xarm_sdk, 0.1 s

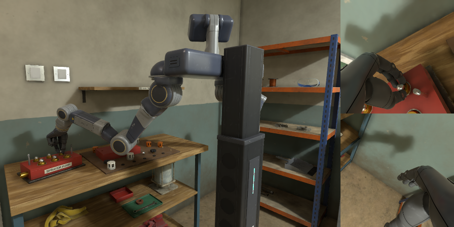R 231 -663 114, 0 0 -100, 100 0 0, 96, tips 15 -12 123, 21 106 124, 4 106 125, -13 107 122, -28 104 102. L 612 458 78, 0 0 -100, -97 -24 0, 9, tips 15 -34 125, 25 -58 126, 7 -59 125, -10 -43 57, -21 -41 52. Base. Camera -487 698 398, 74 -66 -13, -67 -74 0
right.set_servo_cartesian([231.2, -662.6, 113.7, -179.8, -0.1, 90.0])
right.set_gripper_position(850)
right.move_thumb(14.9, -12.0, 123.1)
right.move_index(21.1, 105.6, 124.2)
right.move_middle(3.9, 106.3, 125.3)
right.move_ring(-12.6, 106.7, 121.6)
right.move_little(-28.1, 104.3, 102.2)
left.set_servo_cartesian([612.3, 458.1, 77.8, -179.8, 0.0, -76.0])
left.set_gripper_position(80)
left.move_thumb(15.5, -34.1, 125.0)
left.move_index(25.0, -57.7, 125.9)
left.move_middle(6.7, -58.5, 124.8)
left.move_ring(-9.8, -42.8, 57.2)
left.move_little(-21.3, -40.8, 52.0)
base.move(0.0, 0.0, 0.0)

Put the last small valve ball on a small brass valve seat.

right.set_servo_cartesian([231.2, -662.4, 113.8, -179.9, 0.0, 90.0])
left.set_servo_cartesian([611.9, 458.0, 78.4, -179.8, 0.0, -78.0])
left.set_gripper_position(107)
left.move_thumb(15.5, -32.1, 125.0)
left.move_index(24.9, -59.7, 125.9)
left.move_middle(6.6, -60.5, 124.8)
left.move_ring(-9.9, -42.1, 57.9)
left.move_little(-20.9, -40.8, 51.9)
base.move(-0.1, 0.1, 0.0)
